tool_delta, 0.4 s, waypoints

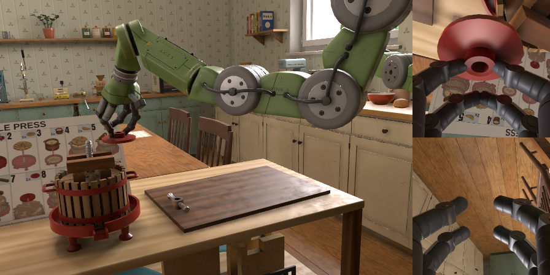R 498 132 1365, -6 91 41, -99 0 -15, 26, tips 19 -21 146, 18 21 146, -18 21 147, -18 -21 146. L -255 159 935, -34 88 33, -71 0 -71, 24, tips 18 18 146, 18 -22 146, -18 -6 141, -18 4 141. Base. Camera 413, -1 21 98, 100 4 0

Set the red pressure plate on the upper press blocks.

R500500500500500500501t500500501i500501501m500500500r500500500 L502585453495500490485t500472485i500541477m500523486r500477485 B500500500
